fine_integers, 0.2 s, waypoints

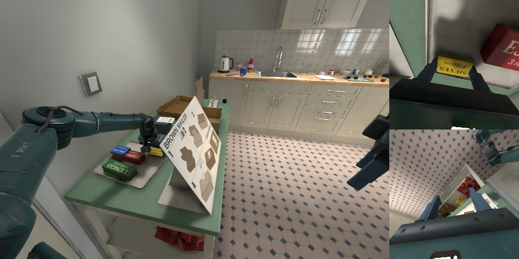R 451 -196 271, 7 13 -99, -87 49 0, 70. L 599 439 19, 27 3 -96, -11 99 0, 73. Base. Camera 113 34 508, 79 33 -51, 38 -92 0
45088,-19650,27099,-15183,26008,1157,7000,59859,43851,1856,-1550,28578,250,7297,0,0,0

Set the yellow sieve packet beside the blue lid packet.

45089,-19648,27100,-15183,26009,1157,7000,59836,43860,1874,-1552,28583,256,6295,-13,8,1
